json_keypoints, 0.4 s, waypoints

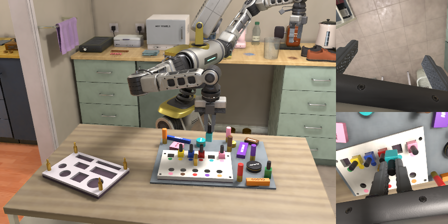R 373 -434 144, -1 0 -100, 87 49 -1, 13. L 381 398 326, 0 0 -100, 0 100 0, 110. Base. Camera 964 -1427 738, -57 71 -42, 79 61 -2
{"right": {"points": [374.2, -434.5, 264.1, 358.9, -442.5, 144.2, 387.6, -426.3, 144.0]}, "left": {"points": [380.9, 398.1, 445.9, 381.1, 463.1, 325.9, 381.2, 333.1, 325.9]}, "base": [0.0, 0.0, 0.000]}

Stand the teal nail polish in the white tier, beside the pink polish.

{"right": {"points": [389.7, -439.2, 210.6, 378.1, -448.9, 90.7, 400.7, -430.7, 90.6]}, "left": {"points": [380.7, 397.9, 446.1, 380.8, 462.9, 326.1, 380.9, 332.9, 326.1]}}
